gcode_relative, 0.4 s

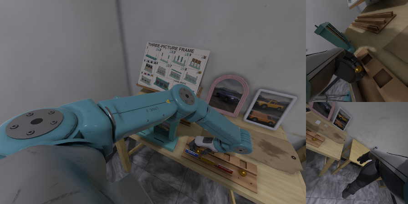R 396 -334 283, 0 0 -100, 100 0 0, 96, tips 15 -12 123, 21 106 124, 4 106 125. L 500 167 25, 1 0 -100, 31 -95 0, 19, tips 17 -32 123, 24 -67 124, 5 -67 124. Base. Head 51 39. Camera 118 66 606, 49 60 -63, 77 -64 0

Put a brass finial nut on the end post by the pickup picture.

T2 G91 G1 X0.1 Y0.0 Z81.1 A-0.4 B0.2 C2.0 S4.5
